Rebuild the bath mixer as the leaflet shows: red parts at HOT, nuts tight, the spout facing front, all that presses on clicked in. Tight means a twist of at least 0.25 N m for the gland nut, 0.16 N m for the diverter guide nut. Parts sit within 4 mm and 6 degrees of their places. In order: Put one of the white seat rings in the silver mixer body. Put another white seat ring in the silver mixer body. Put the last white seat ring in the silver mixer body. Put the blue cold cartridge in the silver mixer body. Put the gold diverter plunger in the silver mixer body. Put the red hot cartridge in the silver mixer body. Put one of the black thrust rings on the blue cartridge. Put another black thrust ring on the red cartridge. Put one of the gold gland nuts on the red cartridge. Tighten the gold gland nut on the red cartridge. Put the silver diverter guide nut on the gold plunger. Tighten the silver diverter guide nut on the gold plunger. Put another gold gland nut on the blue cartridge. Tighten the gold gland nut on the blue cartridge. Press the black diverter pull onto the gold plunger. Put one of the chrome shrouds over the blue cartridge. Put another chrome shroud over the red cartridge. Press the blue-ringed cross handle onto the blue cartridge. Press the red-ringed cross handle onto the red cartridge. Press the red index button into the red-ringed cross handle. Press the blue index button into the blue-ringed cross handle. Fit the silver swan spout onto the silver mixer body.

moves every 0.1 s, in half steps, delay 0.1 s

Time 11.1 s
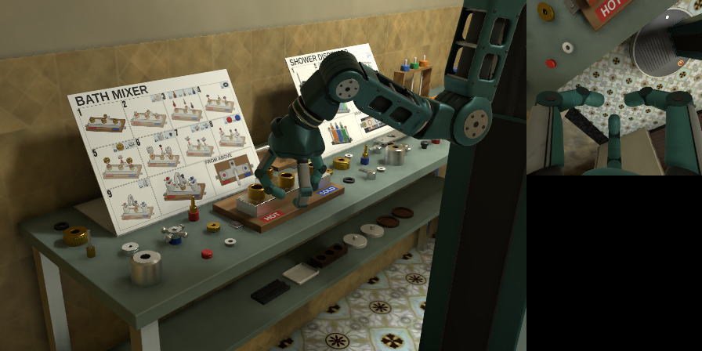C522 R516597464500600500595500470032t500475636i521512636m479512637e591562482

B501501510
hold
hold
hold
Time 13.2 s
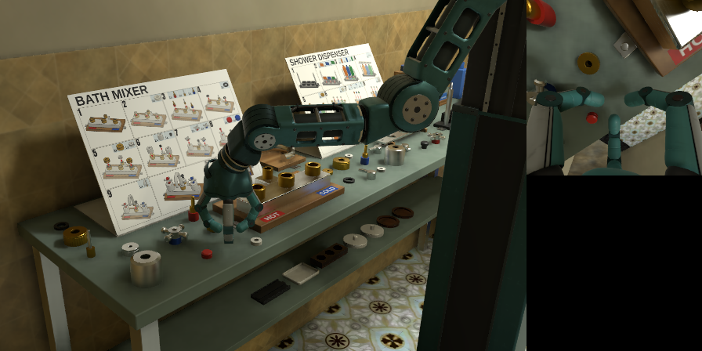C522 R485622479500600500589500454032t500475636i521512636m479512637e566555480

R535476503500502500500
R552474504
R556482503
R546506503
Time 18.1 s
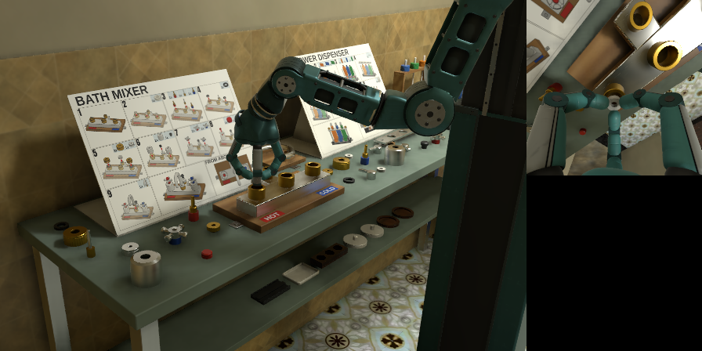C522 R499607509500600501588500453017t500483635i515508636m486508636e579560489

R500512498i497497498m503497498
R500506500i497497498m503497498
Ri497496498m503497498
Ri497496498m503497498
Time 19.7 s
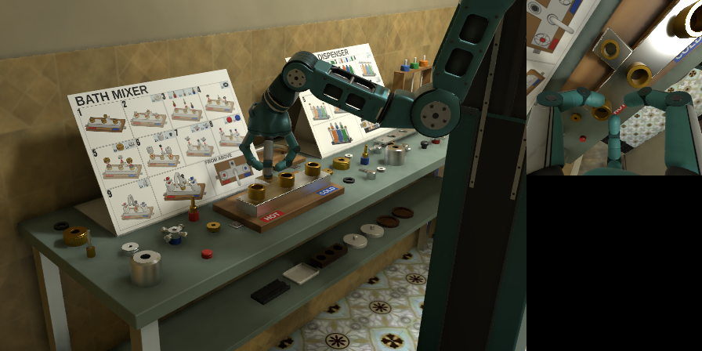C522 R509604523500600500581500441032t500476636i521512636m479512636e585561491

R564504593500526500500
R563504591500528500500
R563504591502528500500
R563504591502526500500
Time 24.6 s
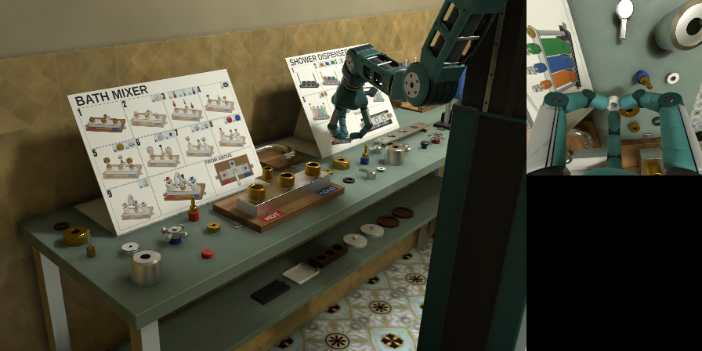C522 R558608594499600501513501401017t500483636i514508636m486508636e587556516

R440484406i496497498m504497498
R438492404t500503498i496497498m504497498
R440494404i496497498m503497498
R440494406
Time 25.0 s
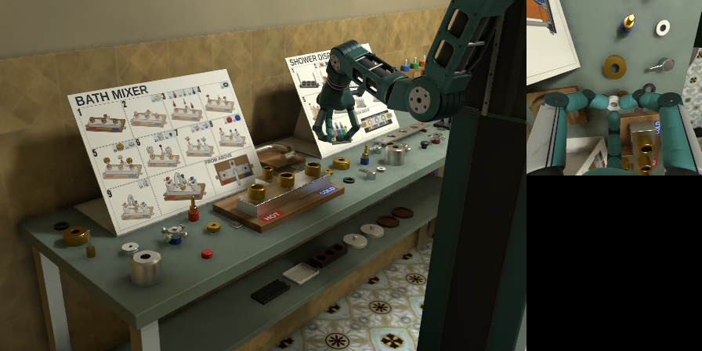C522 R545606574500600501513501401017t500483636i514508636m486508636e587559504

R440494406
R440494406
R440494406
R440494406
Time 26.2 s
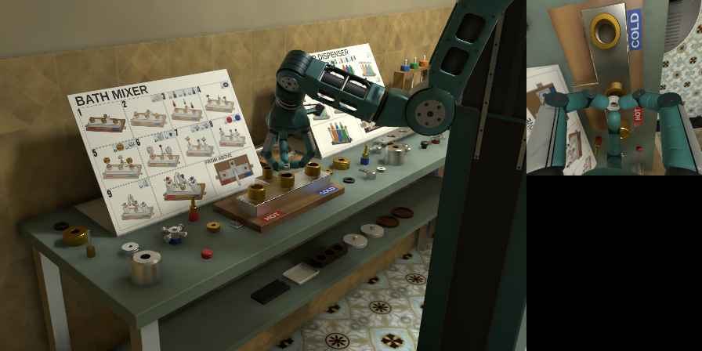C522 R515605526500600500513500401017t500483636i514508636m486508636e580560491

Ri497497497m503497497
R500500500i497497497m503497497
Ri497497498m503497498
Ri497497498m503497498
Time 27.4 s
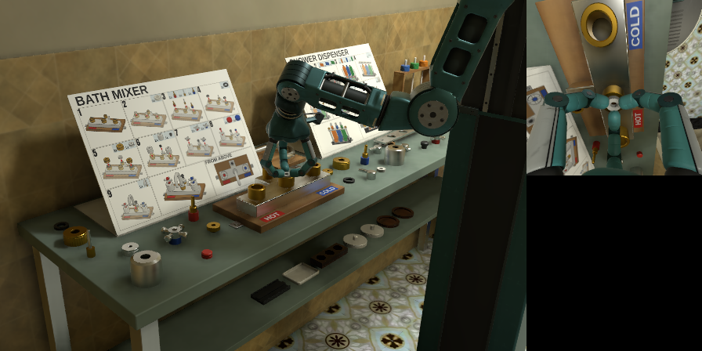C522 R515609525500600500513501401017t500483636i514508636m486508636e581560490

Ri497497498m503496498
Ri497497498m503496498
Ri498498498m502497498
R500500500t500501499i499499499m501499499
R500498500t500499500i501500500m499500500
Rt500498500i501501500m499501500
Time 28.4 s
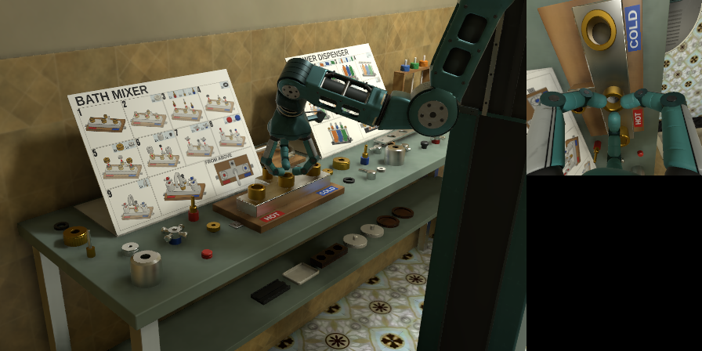C522 R517607527500600500509501400028t500477636i519511636m481511636e582560491

R573486557500538500500
R587496566500546500500
R587504568500546500500
R589510570500546498500
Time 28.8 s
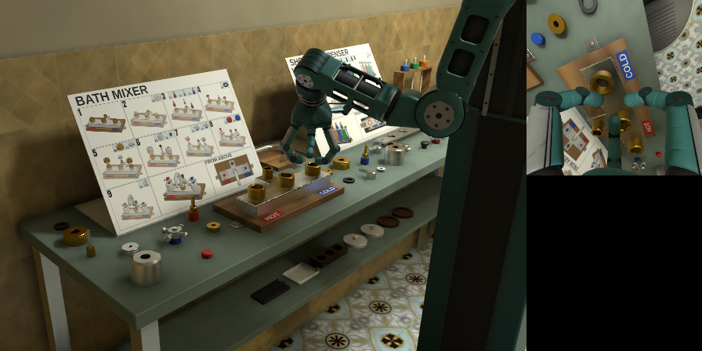C522 R534606540499600500479500402033t500475636i521512636m479512636e588561492

R588510570500548498500
R587510568500548498500
R587510568500546500500
R589510570502546500500
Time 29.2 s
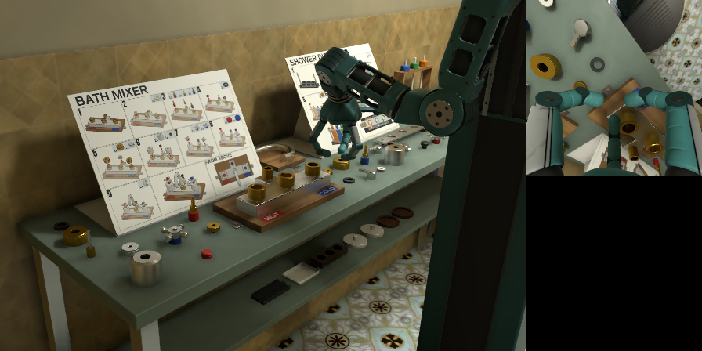C522 R552608554499600499447499415033t500475636i521512636m479512636e591561495

R587512568502546498500
R587514568502546498500
R585518569500546498500
R580530563500544500500
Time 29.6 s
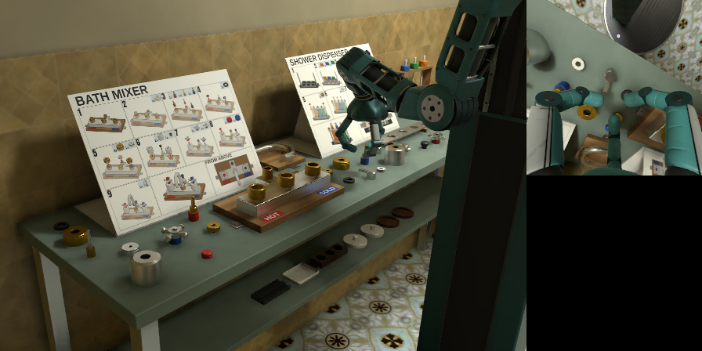C522 R571611569499600499422499437033t500475636i521512636m479512636e591560502

R570542555502538500500
R548548537502524498500
R524544520502512498500
R507530507
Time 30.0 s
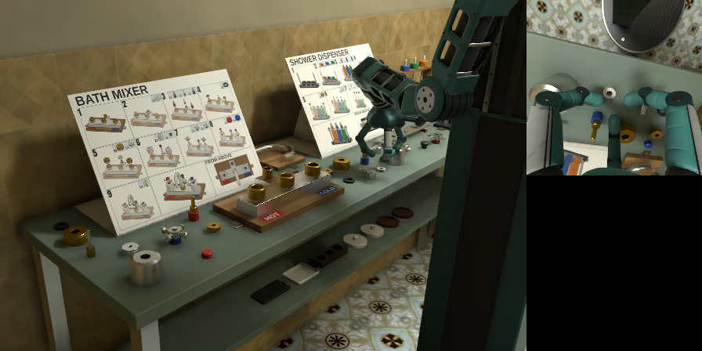C522 R581620577499600499411499454033t500475636i521512636m479512636e591559508

R500516500502502500500
hold
R500502500500500500500
R500500500
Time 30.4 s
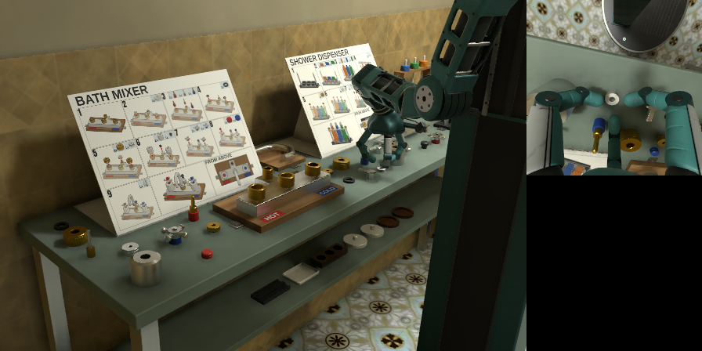C522 R582622577500600500411500454033t500475636i521512636m479512636e591559508

hold
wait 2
R500510500
R502520500
R500522500
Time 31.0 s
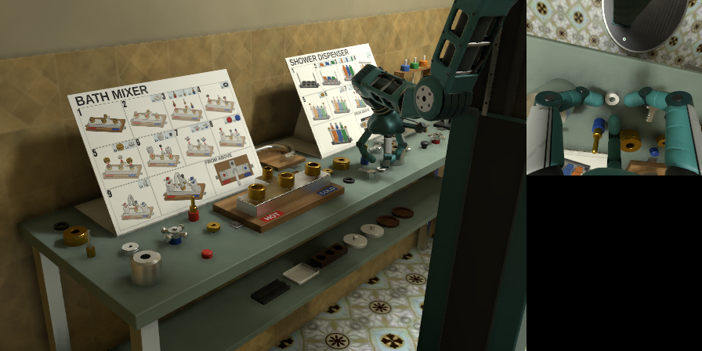C522 R582623577500600500411499454033t500475636i521512636m479512636e591559509

R500520500
hold
R500504500
hold
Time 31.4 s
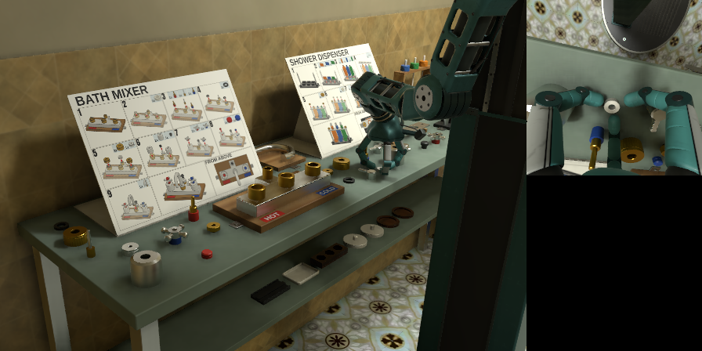C522 R582627577499600500411500454033t500475636i521512636m479512636e591559509

hold
Rt500506500i496498500m504498500
hold
R500500500500500498500t500505500i496498500m504498500
Rt500503500i496498500m504498500
Rt500503500i496498500m504498500
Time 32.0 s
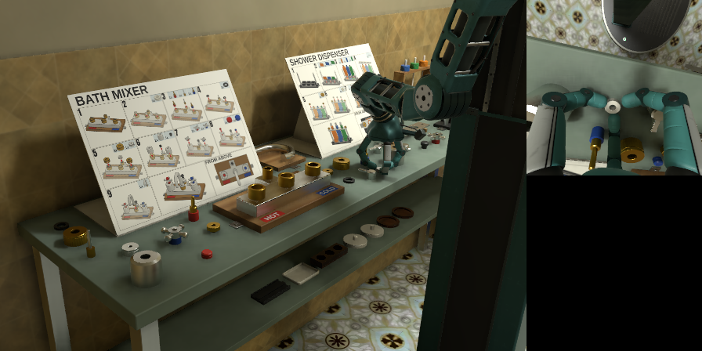C522 R582627577500600500411500454023t500481636i517510636m482510636e591559509

Rt500501500i496498500m502499500
Rt500498500i496498500m499500500
Ri498499500
Rt500502499i498499499m504498498
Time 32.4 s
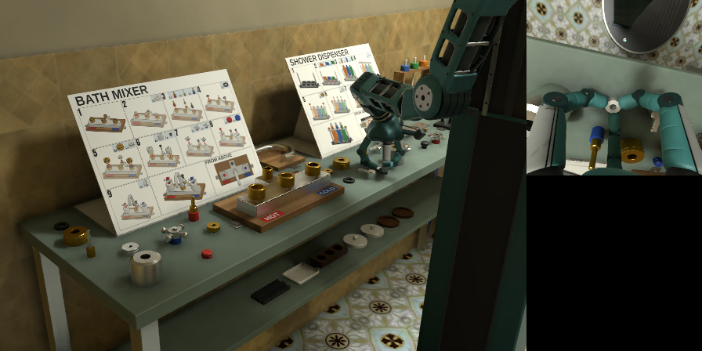C522 R582627577500600500411500454020t500480636i513508637m483510637e591559509

Ri498499498
R498490498i499499498
R495474497500498500500
R481456487500494500500t500502499i498499499
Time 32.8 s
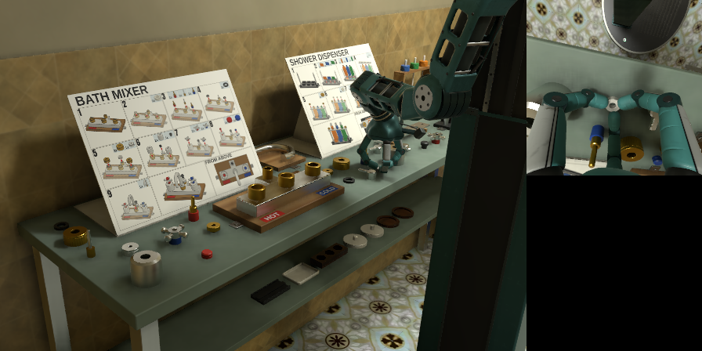C522 R581624577500600500411500454017t500482636i513508636m485509636e591559509

R459444469500490500500
R438444453500484500500t500503499m503499499
R423452444500480500500i497498498
R417464441498478500500t500503498m504498498
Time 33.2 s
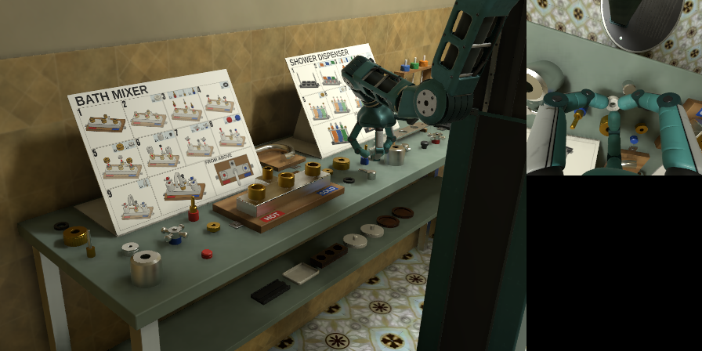C522 R570613569500600501417501445017t500482637i513507636m485509636e590560503

R414472440498478500500
R412474438498478500500
R412476438498478502500
R412478440498478502500
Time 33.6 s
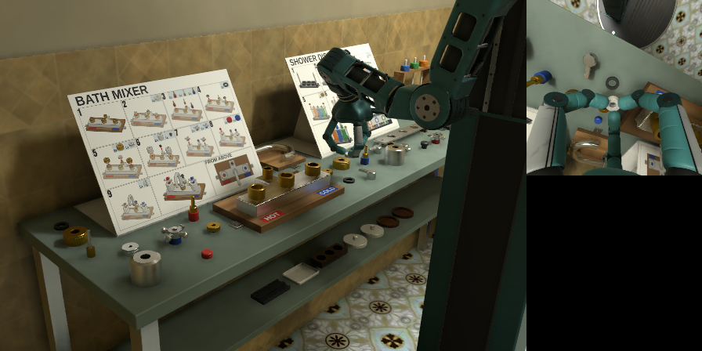C522 R551608556501600500426501432017t500482636i513507636m485509636e586560499

R414480440500480500500
R422484446500482500500
R436492454498484500500
R457498468498488502500
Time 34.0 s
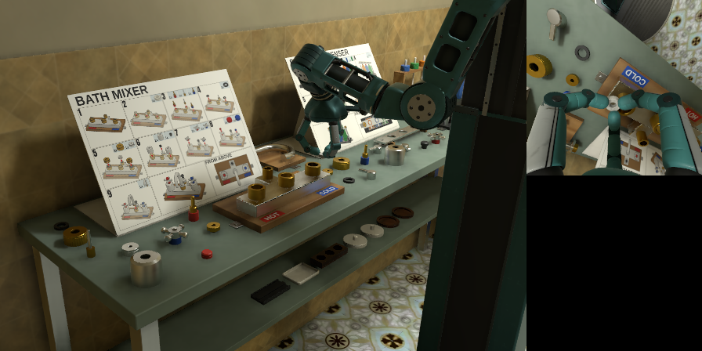C522 R535604544501600500436501423017t500482636i513507636m485509636e580559498

R476504484i498498499m503499499
R491506496m503499499
R498504498498498500500m503499499
Rt500502499m503499498
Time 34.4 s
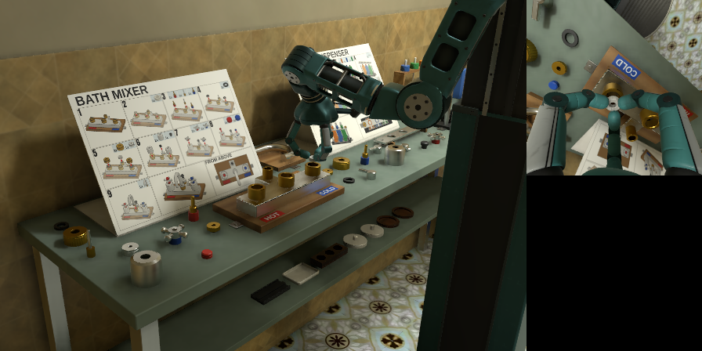C522 R532605542500600500439500421017t500482636i513507636m485509637e578559497

R500500500500500500500
hold
hold
R500510502500500502500
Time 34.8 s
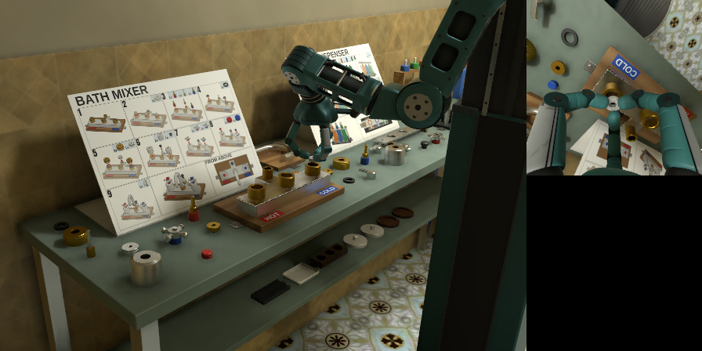C522 R532605542500600500439500421017t500482636i513507636m485509637e579559497

R498518502m503500498
R500520502500500502500m503500498
R500516502m503500498
R500510500m503500498
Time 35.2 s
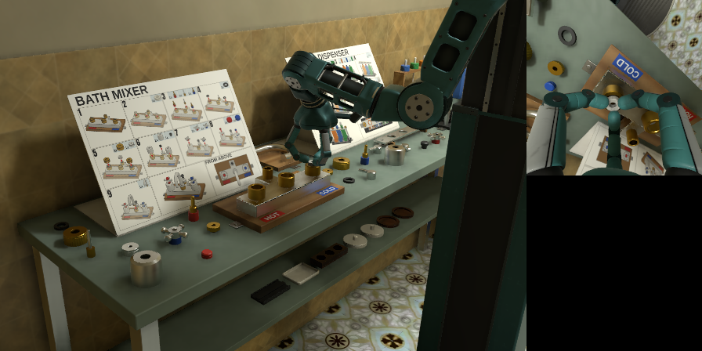C522 R532609542499600500439499421017t500482636i513507636m485509637e579559497

Rm503500498
Rm503500498
Rm503500498
Ri498499499m503500499
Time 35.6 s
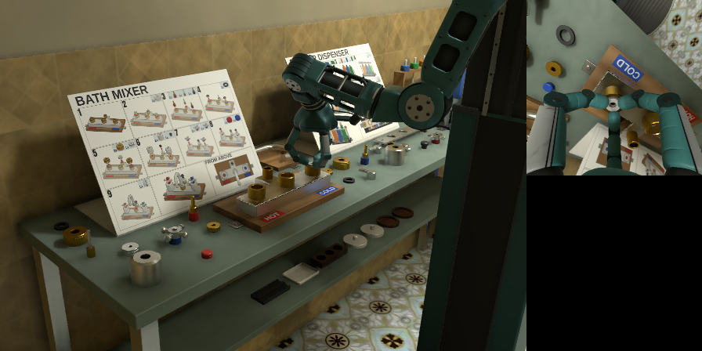C522 R532609542499600500439499421017t500482636i513507636m485509636e579559497

Rt500501500i499500500m501500500
R500498500t500499500i501500500m499500500
Rt500498500i501501500m499501500
R502494502t500497500i502501500m498501500
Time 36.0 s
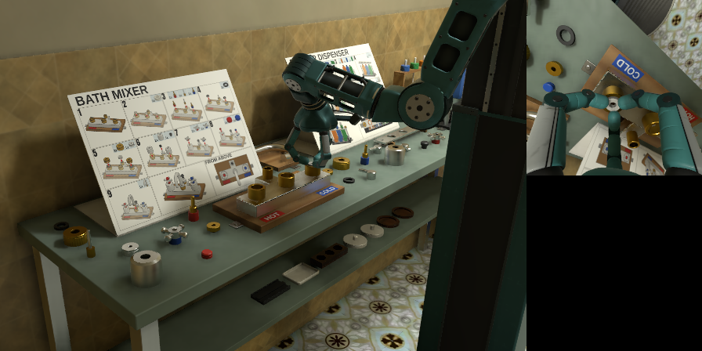C522 R532609542499600500439499421018t500481636i513508636m485509636e579559497

R508486509t500494500i508504500m494503500
R516480519
R537482544500498500500
R556488566500496500500
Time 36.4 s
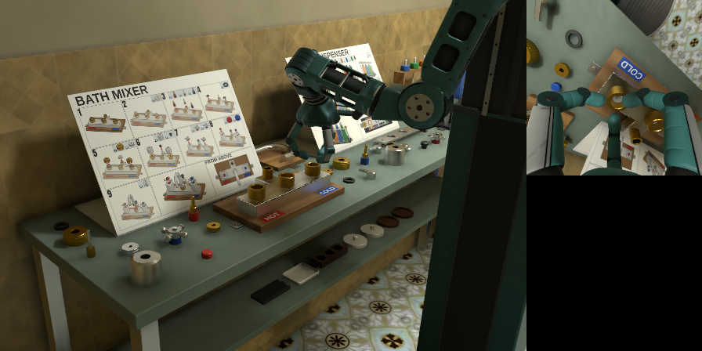C522 R536606547499600500439499421031t500476636i520512636m479512636e581559498

R567498580500496498500
R569506582500496498500
R569512582502496500500
R568512582502496500500
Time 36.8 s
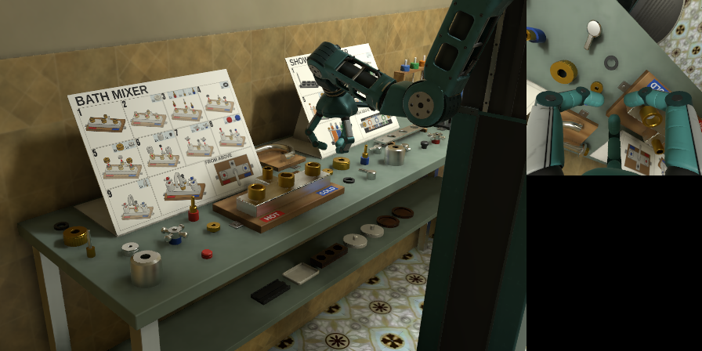C522 R550607564499600499442499419032t500475636i521512636m479512636e585559502

R568512582502496500500
R568512582502496500500
R567514580502496498500
R562512575502496498500
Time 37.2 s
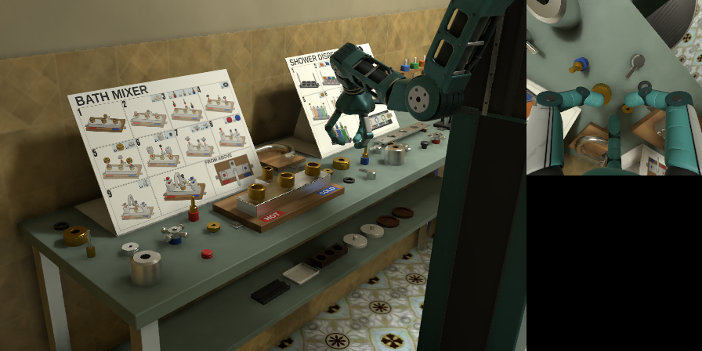C522 R564609581500600499444499417032t500475636i521512636m479512636e587558510

R553510561502496500500
R540506545
R522502526
R509500513
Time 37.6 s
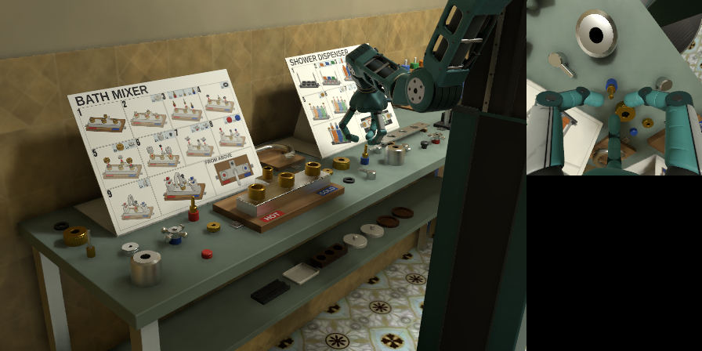C522 R573611591500600500446500416032t500475636i521512636m479512636e588556516

hold
R500500500
hold
hold
R500512498t500501500
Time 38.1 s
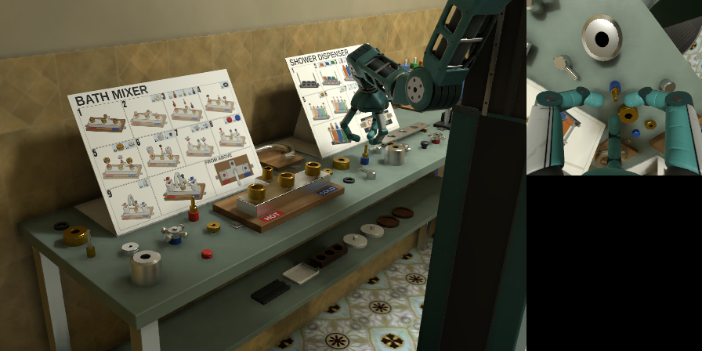C522 R573611592500600500446500416032t500475636i521512636m479512636e588556516

R500528498500498498500i499500500m501499500
R500542498t500501500
R500548498500500500500
R500542500
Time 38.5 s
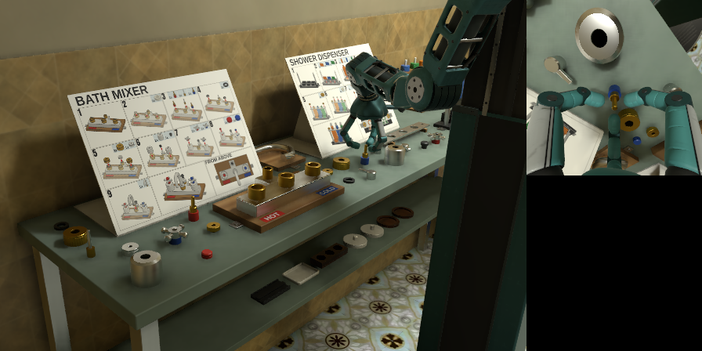C522 R573619591501600500446500416030t500476636i520512636m480512636e588556516

R500528500
R500512500
hold
R500500500
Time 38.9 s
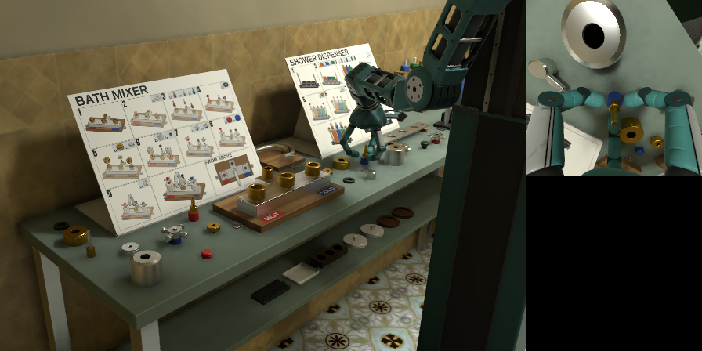C522 R573623591500600500446500416030t500476636i520512636m480512636e588556516

hold
Rt500502500i498499500m502499500
Rt500505500i496498500m504498500
Ri496498500m504498500
Rt500504500i496498500m504498500
Rt500503500i496498500m504498500
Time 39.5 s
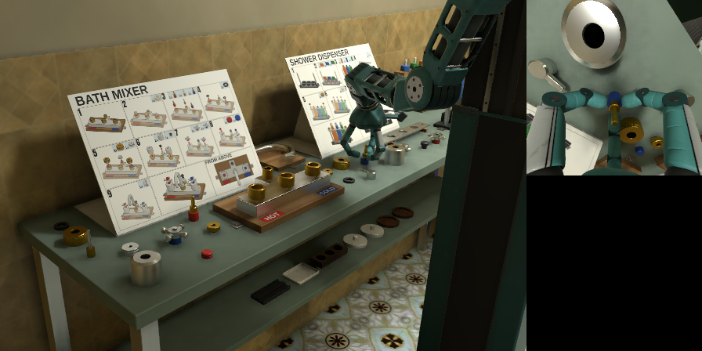C522 R573622591500600500446500416022t500481636i517510636m483510636e588556516

Rt500503500i496498500m504498500
Rt500504500i496498500m504498500
Rt500504500i496498500m504498500
Rt500499500i499500500m501500500
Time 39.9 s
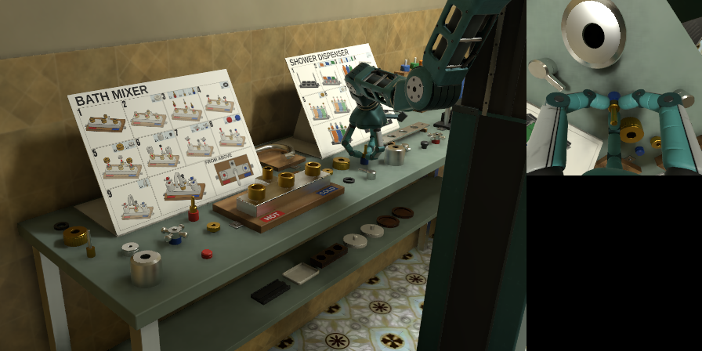C522 R573622591500600500446500416014t500485637i513508637m487507637e588556516

Rt500501499i497498498m503498498
Rt500503497i495497496m505497496
Rt500505497i493496495m507496495
R500498500t500504497
R497482496
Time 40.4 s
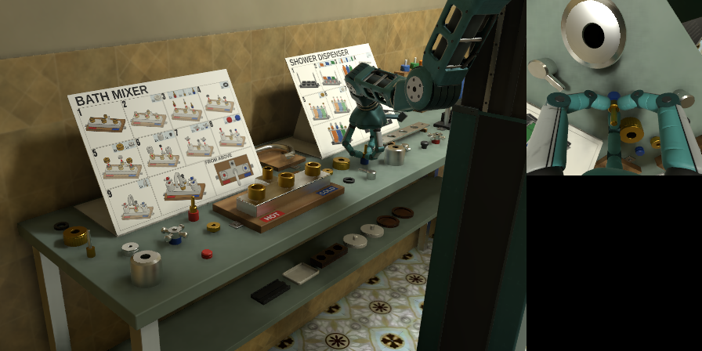C522 R573622591500600500446500416011t500485636i512507636m489507636e588556516

R492462489
R473446469
R454442446
R441450428
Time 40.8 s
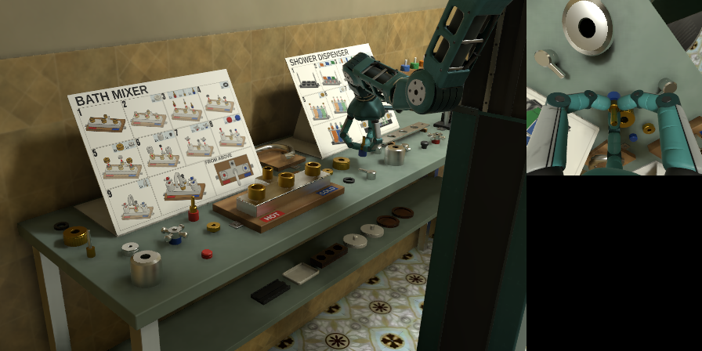C522 R568613585500600500446500416011t500485636i512507636m489507636e588558511

R433460420
R428470417
R428476417
R428478417
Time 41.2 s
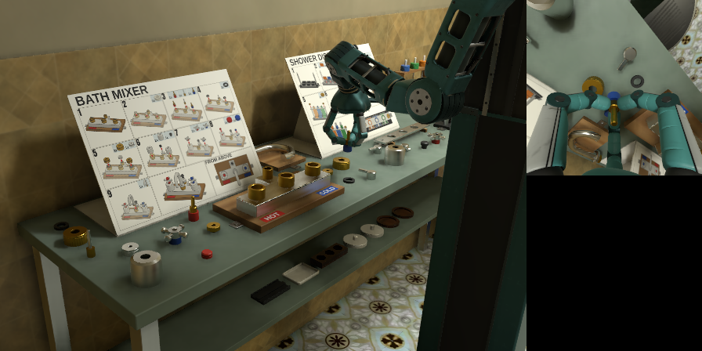C522 R553606568500600501446501416011t500485636i512507636m489507636e586559503

R428478415
R428478417
R431482420
R439490431
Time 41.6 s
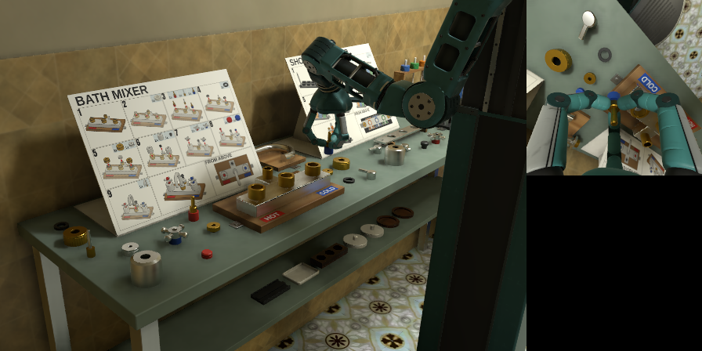C522 R539601551500600501446501416011t500485636i512507636m489507636e581559499

R452496446
R471502469
R487506486
hold
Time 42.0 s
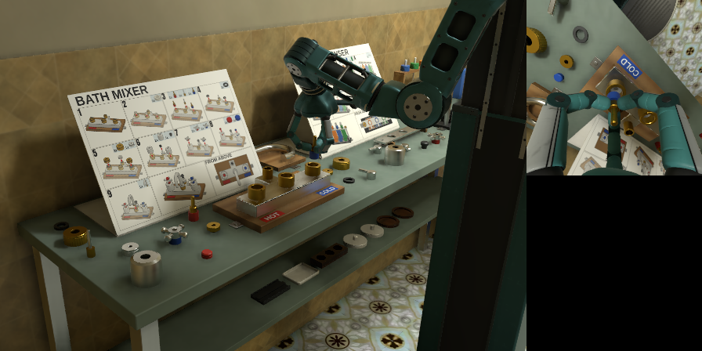C522 R532601543501600500446501416011t500485636i512507636m489507636e579559497

R500502498
hold
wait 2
R500508500
R500518498
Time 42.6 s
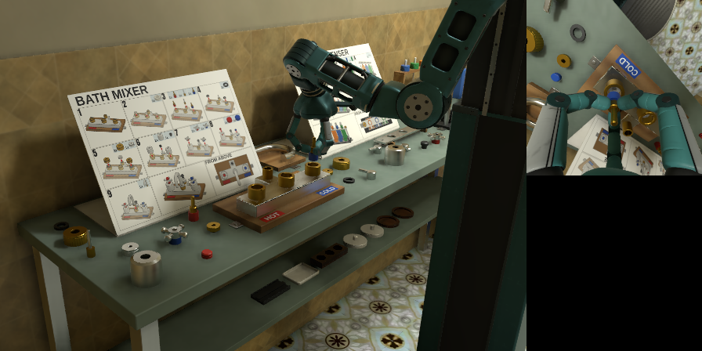C522 R532602543500600500446500416011t500485636i512507636m489507636e579559497

R502526498
R502528498
R500524500
R500516500
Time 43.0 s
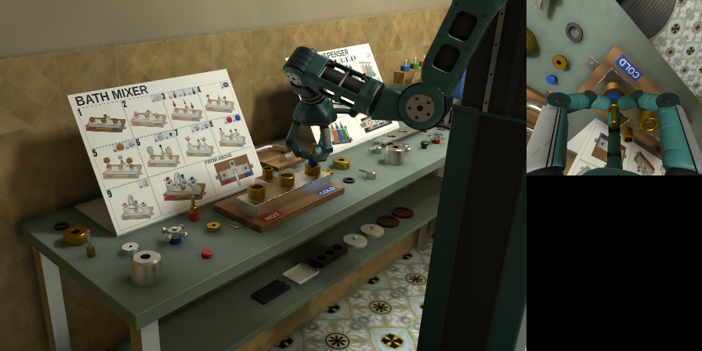C522 R532607543500600500446500416011t500485636i512507636m489507636e580559497

R500508500
hold
hold
Rt500502499i496497497m504497497
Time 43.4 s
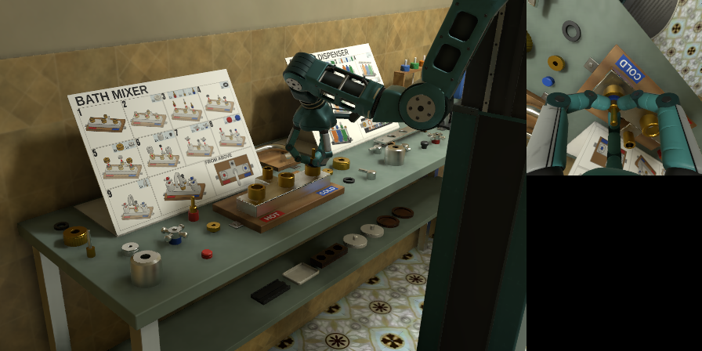C522 R532609543500600500446500416011t500485636i512507636m489507636e580559497

R500498500t500501500i498499499m501499499
Rt500499500i501500500m499500500
R500494500t500499500
R500480500t500498500i502501500m499501500
R498462498t500497499m498501499
R488434492500494500500t500494500i506503500m494504500
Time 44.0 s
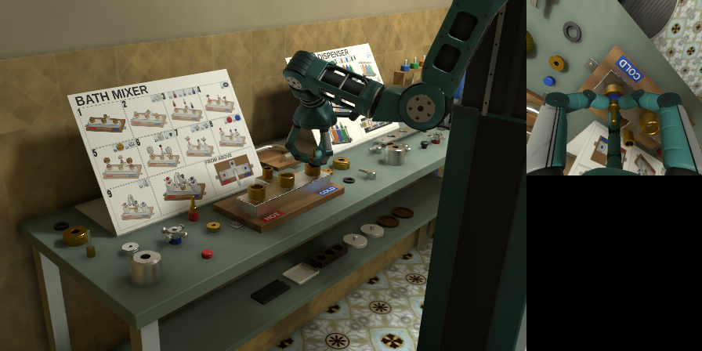C522 R532606543500600500446500416015t500483636i514508636m487508636e579559497

R474416485500486500500
R447424470500472500500
R423448454500462500500
R407468445500454500500m499501500
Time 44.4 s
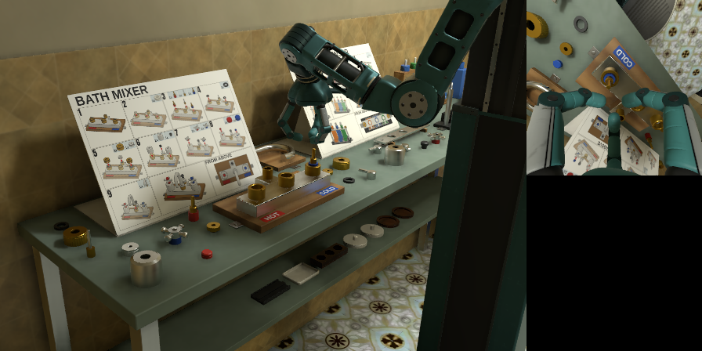C522 R524591538500600500458500409027t500478636i519511636m481511636e572557497

R403480442500452500500
R400484440500450500500
R403486442500450500500
R403488442500450500500
